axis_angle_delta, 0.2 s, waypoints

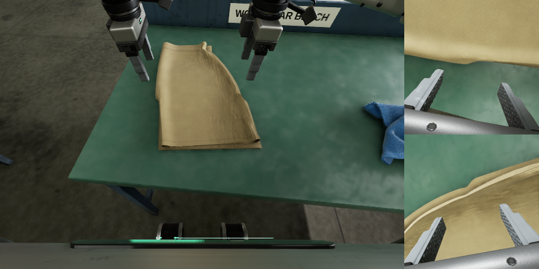R 518 -121 349, -1 8 -100, -100 -3 1, 77. L 513 147 349, 0 -8 -100, -100 -2 1, 78. Base. Head 0 57. Camera 110 0 643, 54 0 -84, 0 -100 0

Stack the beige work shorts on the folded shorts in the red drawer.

right position: 1.1 1.8 -2.4; rotation: 0.96 -0.15 0.23 2.1
left position: 1.0 -1.3 -2.4; rotation: -0.96 -0.12 0.24 2.1
base: 0.0 0.0 0.0
head: 0.1 -0.1
